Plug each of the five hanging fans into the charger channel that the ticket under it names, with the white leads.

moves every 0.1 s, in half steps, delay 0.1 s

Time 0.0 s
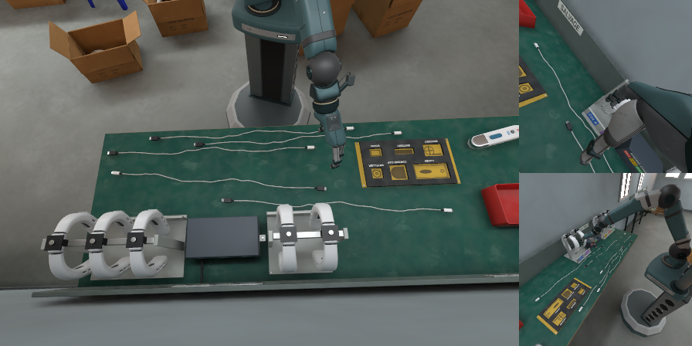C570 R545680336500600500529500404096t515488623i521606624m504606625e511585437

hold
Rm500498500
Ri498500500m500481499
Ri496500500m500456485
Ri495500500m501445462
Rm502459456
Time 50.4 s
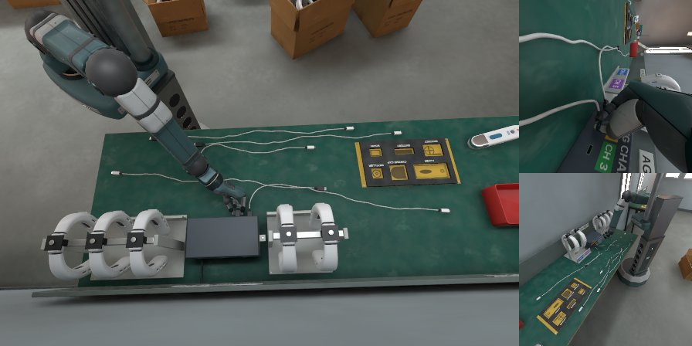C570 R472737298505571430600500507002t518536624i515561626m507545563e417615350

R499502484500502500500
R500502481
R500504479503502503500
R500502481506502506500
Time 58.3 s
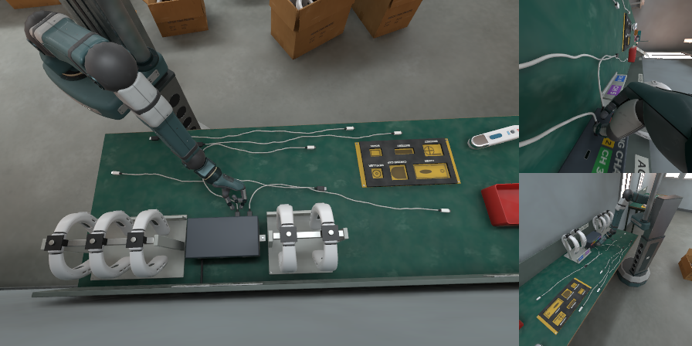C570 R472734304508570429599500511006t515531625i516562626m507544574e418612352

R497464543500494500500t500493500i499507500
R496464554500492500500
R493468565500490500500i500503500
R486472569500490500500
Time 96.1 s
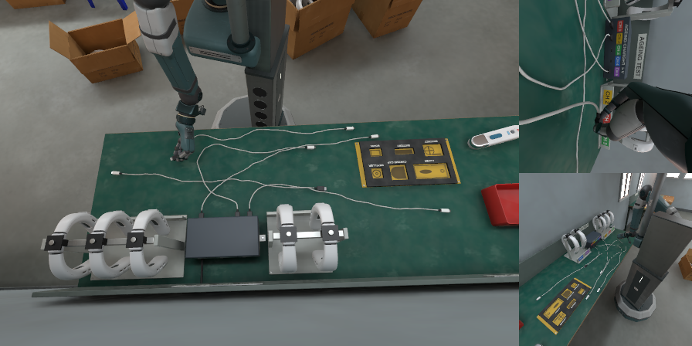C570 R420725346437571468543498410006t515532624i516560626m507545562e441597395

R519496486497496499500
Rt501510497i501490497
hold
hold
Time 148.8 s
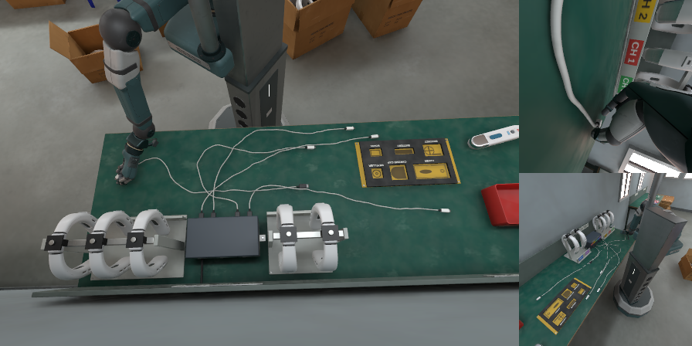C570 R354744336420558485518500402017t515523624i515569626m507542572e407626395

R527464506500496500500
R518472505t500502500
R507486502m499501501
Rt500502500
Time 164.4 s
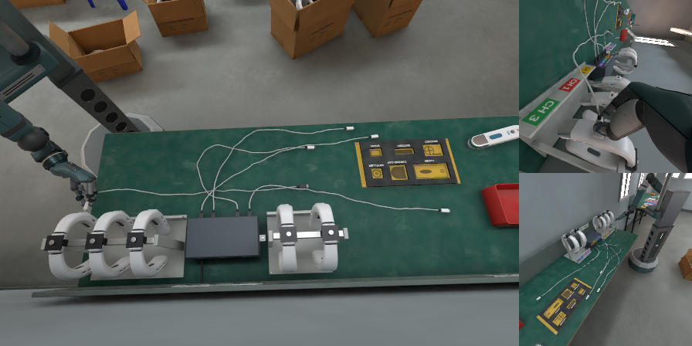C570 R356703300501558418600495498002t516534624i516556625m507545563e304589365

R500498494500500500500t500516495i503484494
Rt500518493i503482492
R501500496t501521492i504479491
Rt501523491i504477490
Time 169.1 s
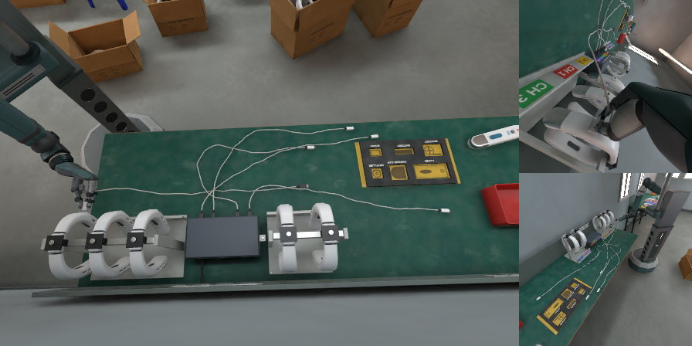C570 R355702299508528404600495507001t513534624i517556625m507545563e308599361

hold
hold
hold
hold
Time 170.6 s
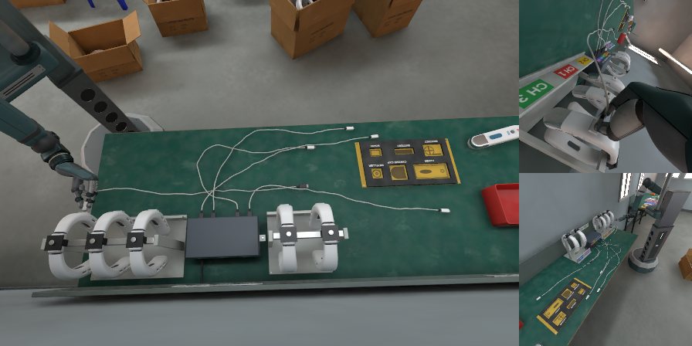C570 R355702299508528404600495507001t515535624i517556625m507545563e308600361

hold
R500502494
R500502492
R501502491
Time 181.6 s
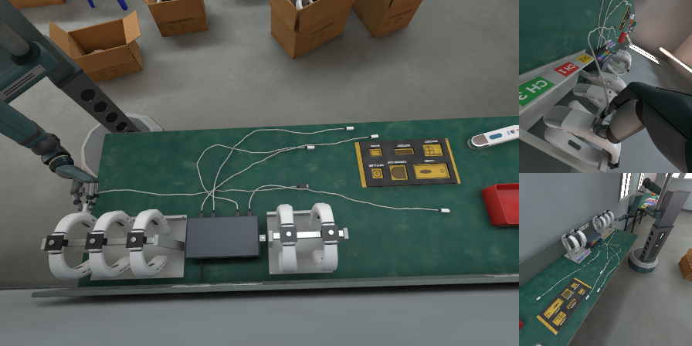C570 R356703296507527404600495506010t515529624i515563625m507544564e308600361

R499498504m500500504
R498490520500498500500
R495482537500496500500m500500502
R495478552500494500500
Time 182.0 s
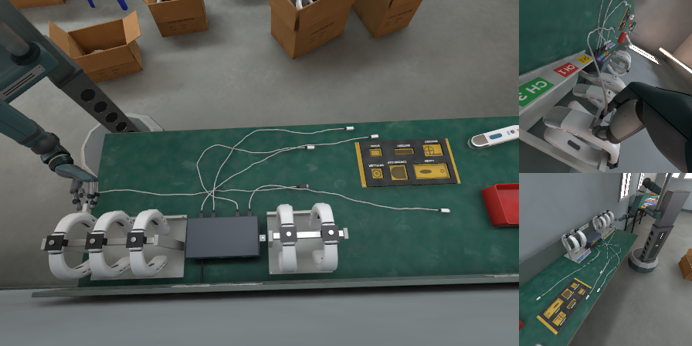C570 R355701299508527404600495507013t515527624i515566625m507544569e308598362

R496474560499492498500t500497500i500503500m500500502
R494470569503492497500m499500502
R493466571508494493500m499500502
R488472554517498488500m500500502
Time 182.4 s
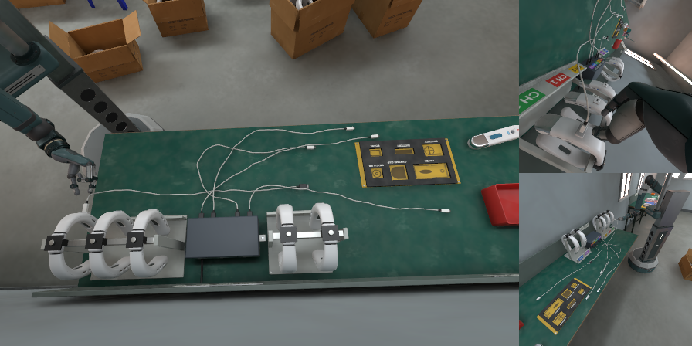C570 R355697311513528405599494512015t515526624i515568625m507544571e308592367

R485484532526506482500m500500502
R483492514529510480500
R483494507529512480500
R483496505529512478500
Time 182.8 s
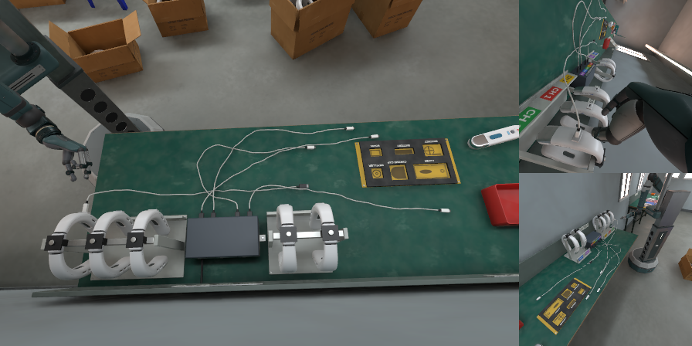C570 R351693319515544412598479506017t515525624i515569626m506543574e305584371

R484496501529514478500
R483498499529514480500
R483498499529514478500
R482498497529516478500
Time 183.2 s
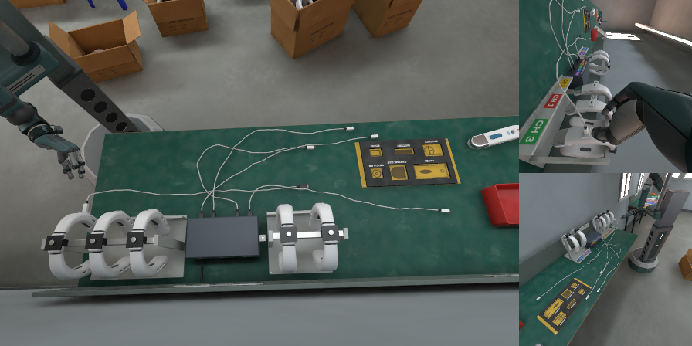C570 R348693320515560421593464490017t515525624i515569626m506543574e302581371

R482498495529516478500
R482500497527516479500
R482500497527516479500
R482500497527516479500
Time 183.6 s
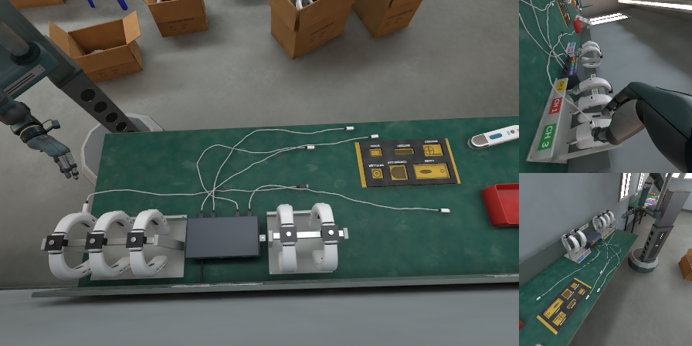C570 R344693320517573434584454472017t515525624i515569626m506543574e299579371

R482500497527516479500
R482500495525518480500
R482500495524518478500
R480500498524518478500
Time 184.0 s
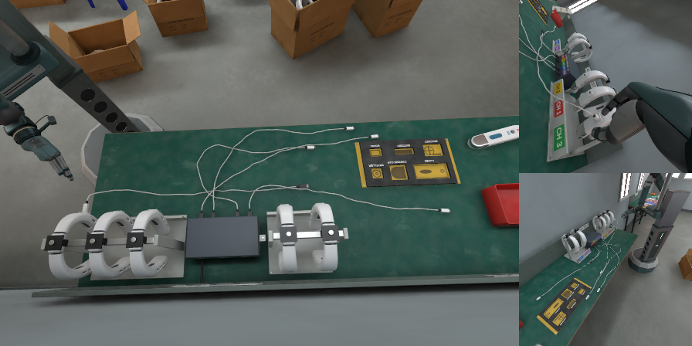C570 R341694320521581445573450455017t515525624i515569626m506543574e297577371

R480502498526518477500
R480502496524518478500
R482500495524518478500
R482500497524518478500
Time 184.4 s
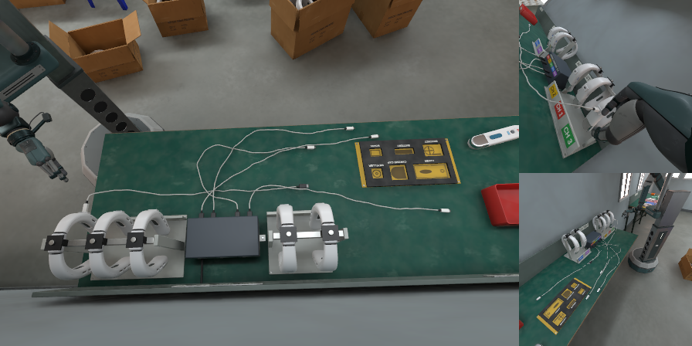C570 R337694320530586458555449434017t515525624i515569626m506543574e294576370

R480502498524520478500
R480502498523520478500
R480502498523520478500
R480504498523520478500
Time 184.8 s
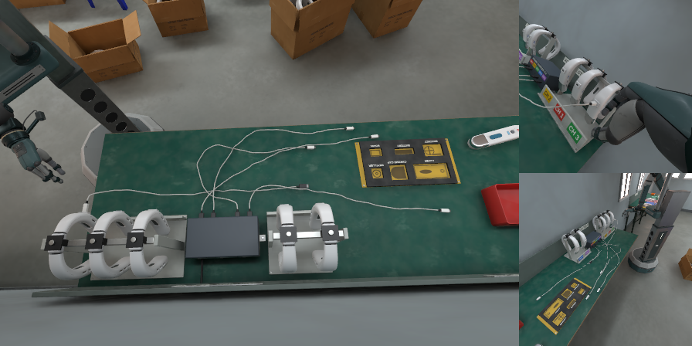C570 R334694320539587469536454419017t515525624i515569626m506543574e291575369

R480504498523520478500
R480502498522520476500
R480502498522522476500
R480504498522522476500
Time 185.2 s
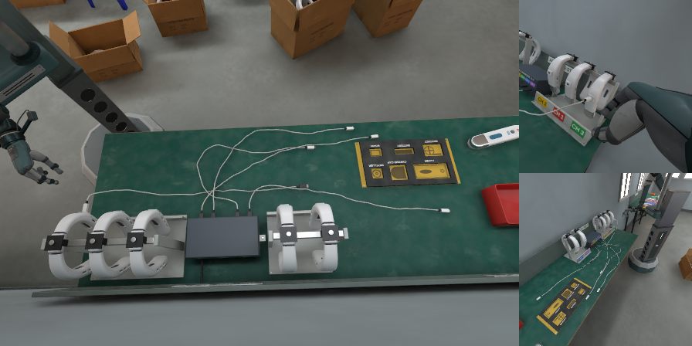C570 R331695320548584476519463409017t515525624i515569626m506543574e290575368

R480504498522522476500
R480504498520522477500
R479504498520522477500
R479504500521522479500
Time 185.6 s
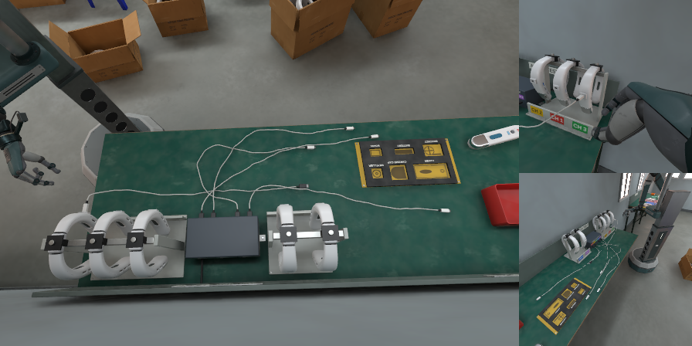C570 R328695319559578480498477403017t515525624i515569626m506543574e288576367

R481504500520522477500
R481504500520522477500
R483504499519522479500
R489502499512514486500
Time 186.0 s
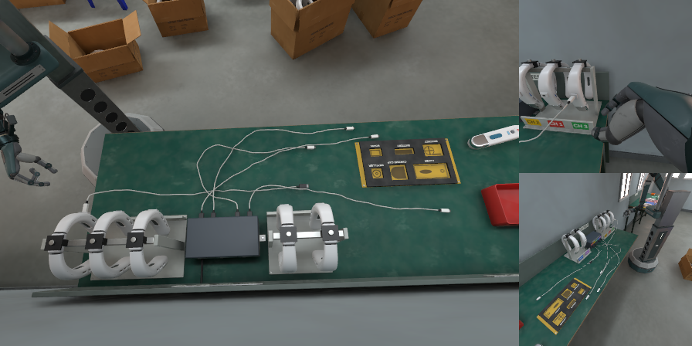C570 R324696319570569481478496403017t515525624i515569626m506543574e286576365

R496500499
hold
hold
hold
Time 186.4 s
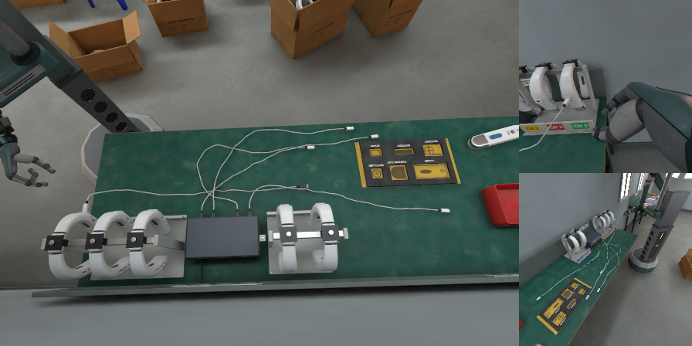C570 R323696319572567481474500404017t515525624i515569626m506543574e286576365

B497500497
B490500491
B483500483
B476501476
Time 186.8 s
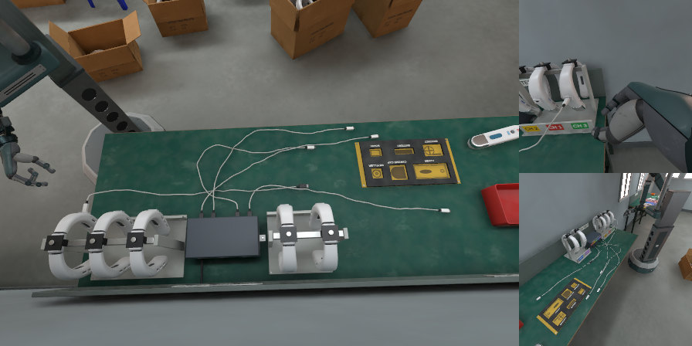C570 R323696320572567479472500404017t515525624i515569626m506543574e287576366

R498500501 B469501469
B463501464
B457502459
B451502452
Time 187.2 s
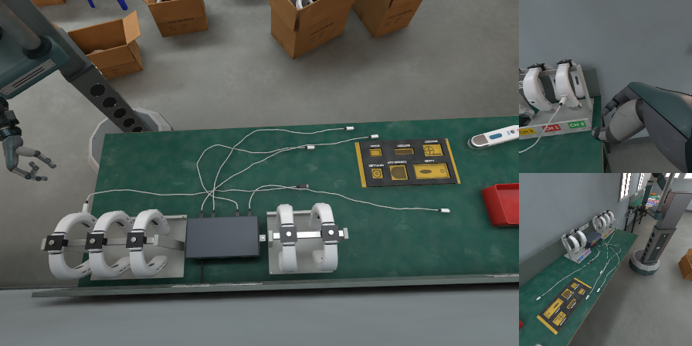C570 R321696325569567473463500407017t515525624i515569626m506543574e290576373

B446503447
B442503443
B437504439
B433504436
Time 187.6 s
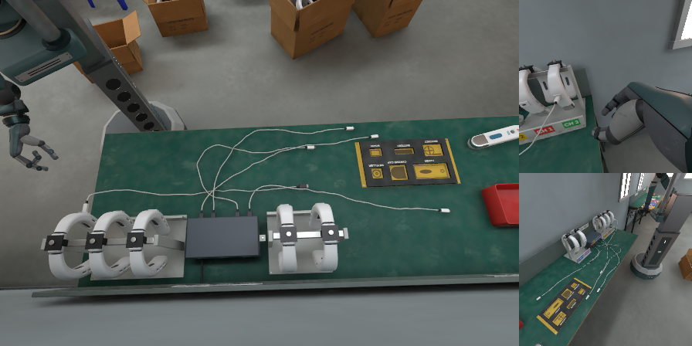C570 R321696335563567460446500416017t515525624i515569626m506543574e300576389

B431504433
R498500501 B429505431
B427505428
B426505429
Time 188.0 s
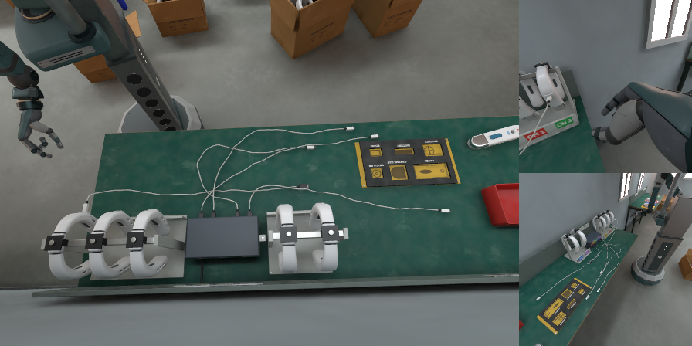C570 R322696345555567449432500427017t515525624i515569626m506543574e309576400

B426505429
R499500498500500500500 B426505428
B428505430
B430505432
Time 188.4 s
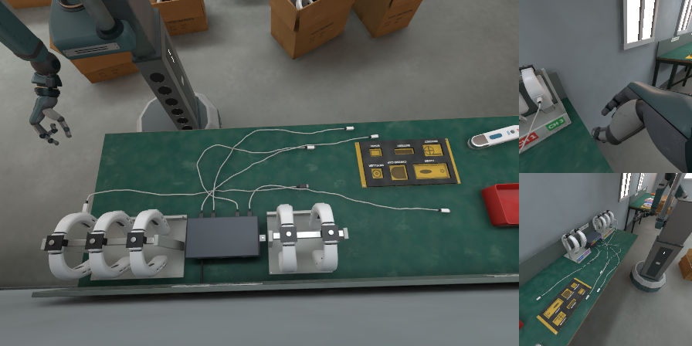C570 R327696357541567438416500445017t515525624i515569626m506543574e330576415

B432505434
R500500500 B435505437
B438504441
B442504446
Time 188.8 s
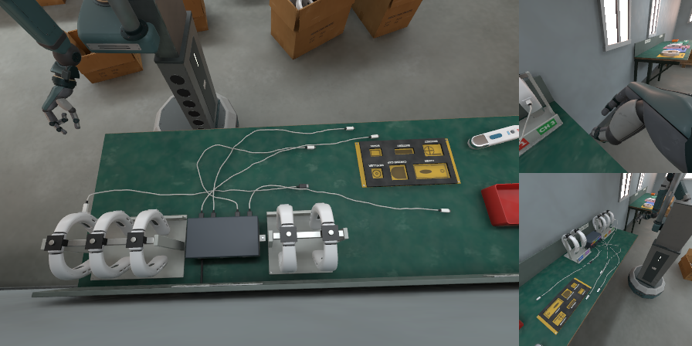C570 R332696365529567432408500460017t515525624i515569626m506543574e343576421

B447503451
B453503456
B459502461
R500500500 B466502467
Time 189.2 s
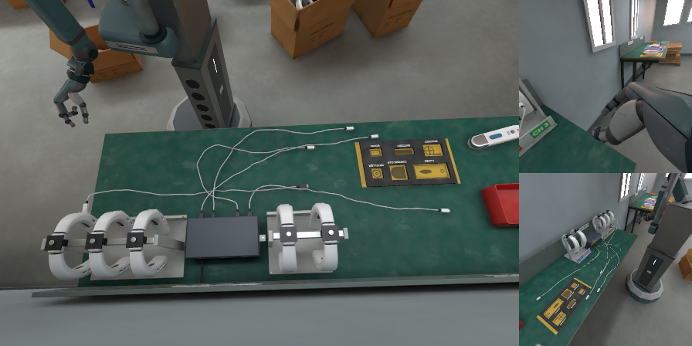C570 R338696371518567428403500476017t515525624i515569626m506543574e360576425

B471502474
B478501482
R502500499 B485501491
B492501495
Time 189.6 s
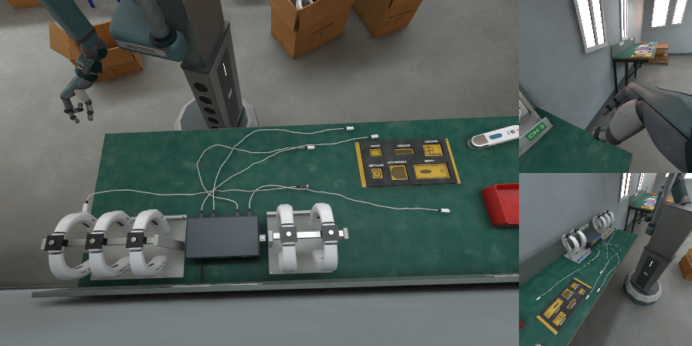C570 R341696373513567427402500482017t515525624i515569626m506543574e366576426

B497501499
B497501506
B492501513
B487501523
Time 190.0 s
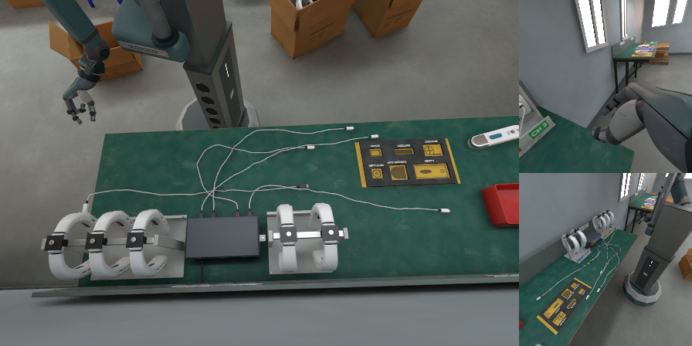C570 R344696371515567427402500481017t515525624i515569626m506543574e369576424

B482500534
R501500497 B478500544
B474499552
B470499561
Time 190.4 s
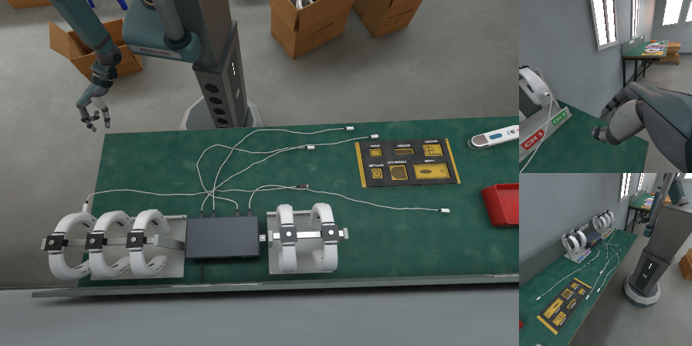C570 R363696362522567429404500471017t515525624i515569626m506543574e383576418

R503498501 B466498568
R503498501500500500500 B463497575
B460497580
R502500499 B457496583
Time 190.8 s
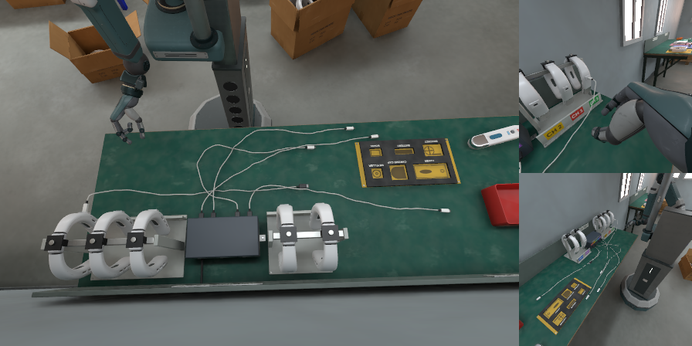C570 R400696351535567434412500453017t515525624i515569626m506543574e409576409

B455496586
B454495588
B453495589
B452495589
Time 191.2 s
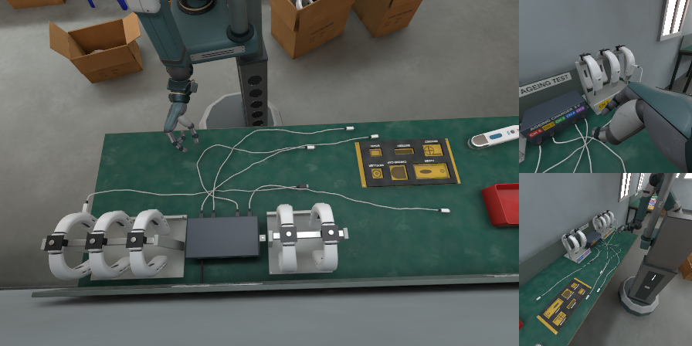C570 R449696346550567445426500433017t515525624i515569626m506543574e443576405

B451494588
B451494588
B452495584
B453495580
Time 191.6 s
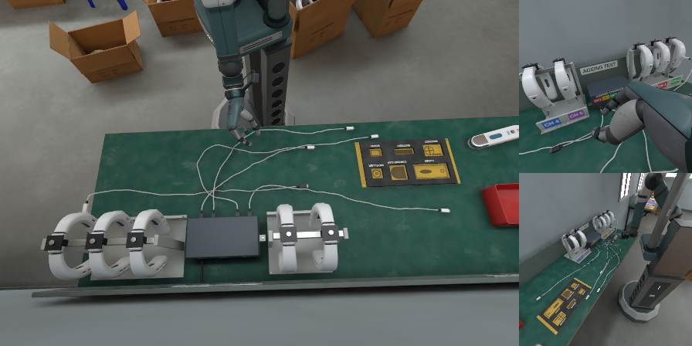C570 R500696355562567459445500416017t515525624i515569626m506543574e479576410

B454495578
B456495576
B459496570
B461496564
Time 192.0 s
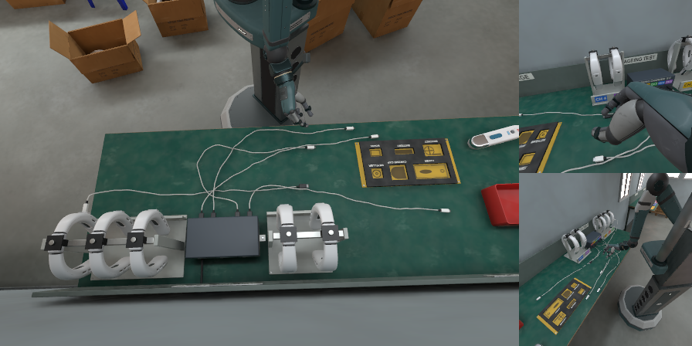C570 R539696372570567473464500407017t515525624i515569626m506543574e503576420

B464496559
B468497554
R498500501 B472497547
B476498539
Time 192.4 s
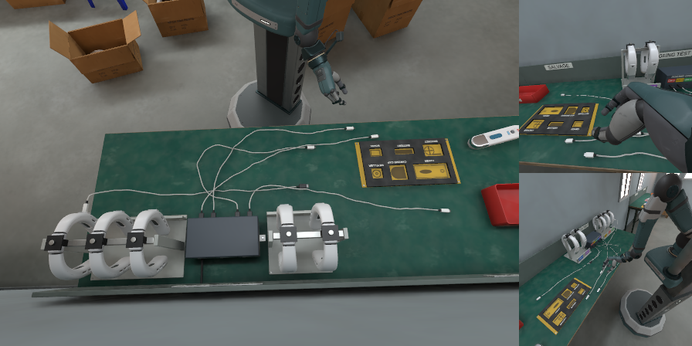C570 R571696395573567487483500401017t515525624i515569626m506543574e530576437

B480498532
B484498525
B488498518
R497500499 B493498510
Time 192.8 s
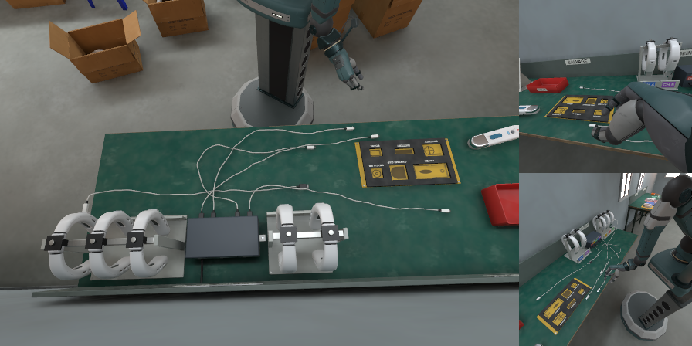C570 R584696407574567494491500400017t515525624i515569626m506543574e540576446

B498498504
B504498508
B510499518
B515499532
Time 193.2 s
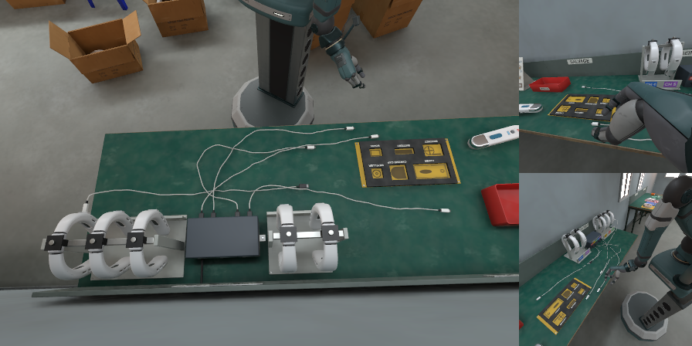C570 R584696407574567494492500400017t515525624i515569626m506543574e540576445

B521499545
B526500556
R500500500 B531501568
B536502578
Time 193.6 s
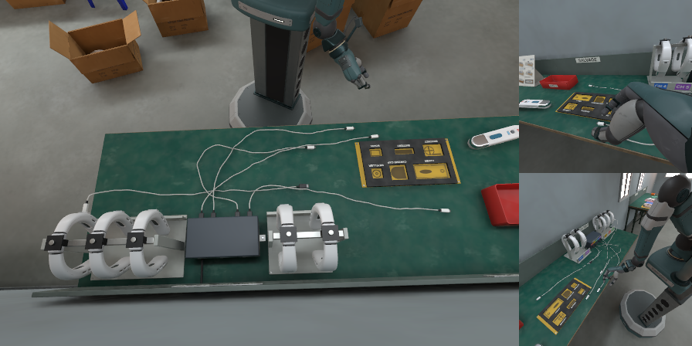C570 R590696408575567503504500400017t515525624i515569626m506543574e542576440

R503500501 B540503583
B544504588
B546504590
B547505592
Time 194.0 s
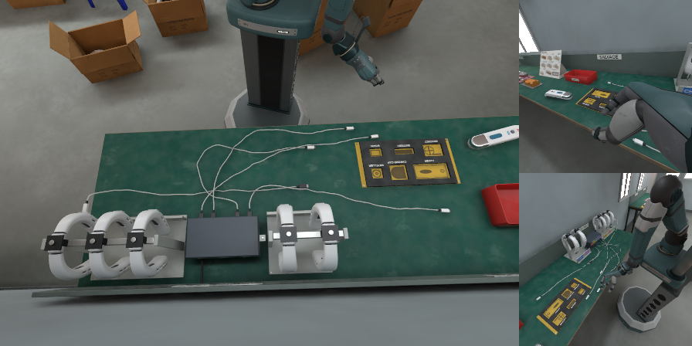C570 R601696412573567517523500403017t515525624i515569626m506543574e546576435

B548505593
B548506591
B547506587
B545505581
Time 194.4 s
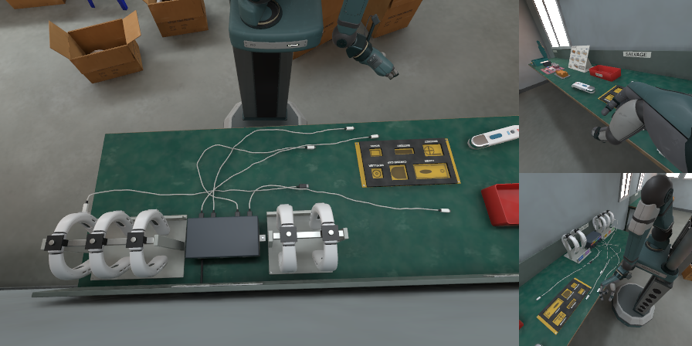C570 R614696421565567538550500413017t515525624i515569626m506543574e556576428

B543505574
B540505569
B536504561
B531504551
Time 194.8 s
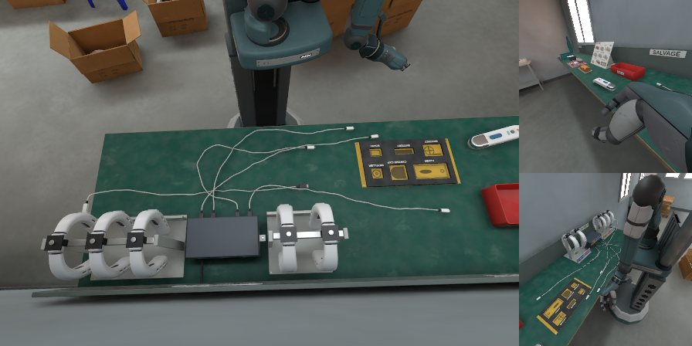C570 R622696430555567550567500426017t515525624i515569626m506543574e563576424

B526503542
R500498500 B520503531
B514502520
B508502512
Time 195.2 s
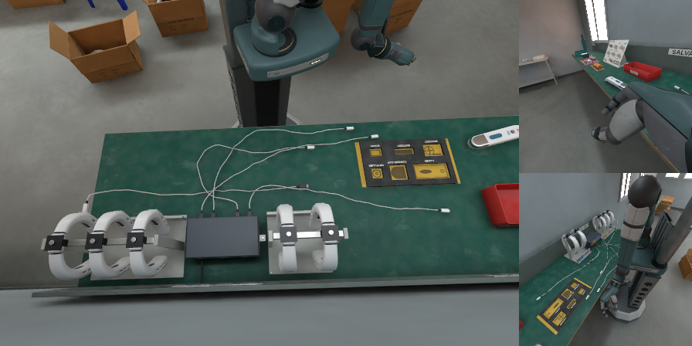C570 R625696434550567556574500433017t515525624i515569626m506543574e567576422

R497500499
hold
hold
hold
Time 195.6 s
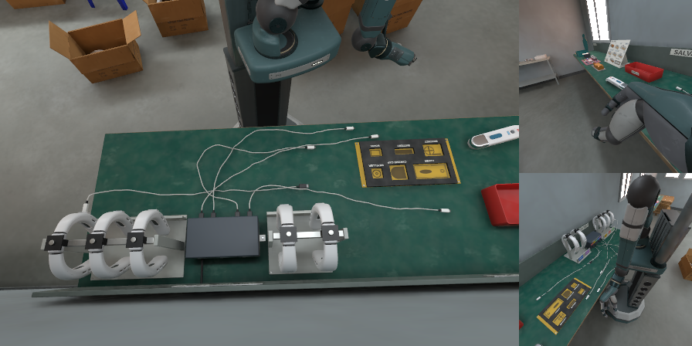C570 R625696434550567556574500433017t515525624i515569626m506543574e568576421

hold
hold
hold
hold
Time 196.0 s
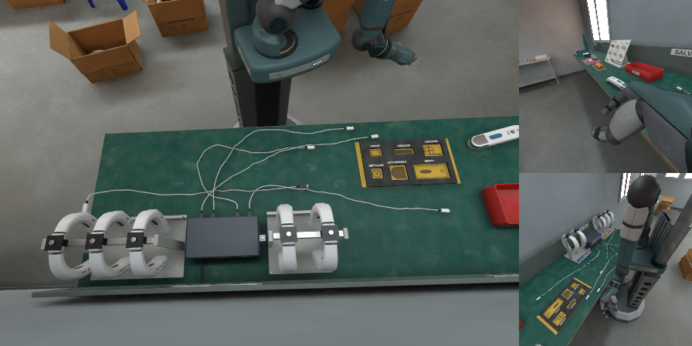C570 R625696434549567556575500434017t515525624i515569626m506543574e568576422

hold
R507500456500510500500t500501500i500499500 B500500500
R517502413500522500500
R521504391500526500500
R521504391500526500500
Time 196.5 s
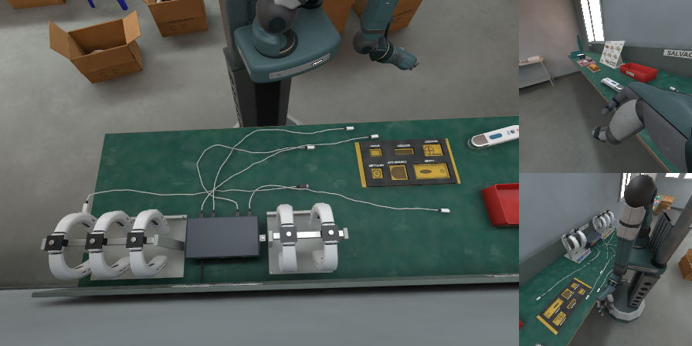C570 R627696426553567552570500428016t515525624i515569626m506543574e568576417

R521502391500526500500
R518502390500524500500
R519502387498524501500
R519504387498522501500
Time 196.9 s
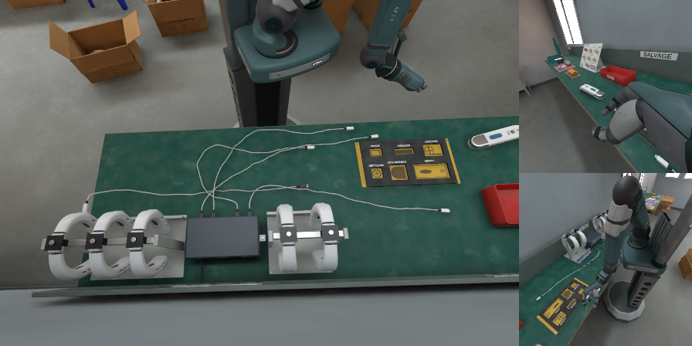C570 R632697400563567540554501416016t515526624i515569626m506543574e568578404

R520504389498522501500
R518502390500522500500
R518502390500520500500
R518502390500520500500
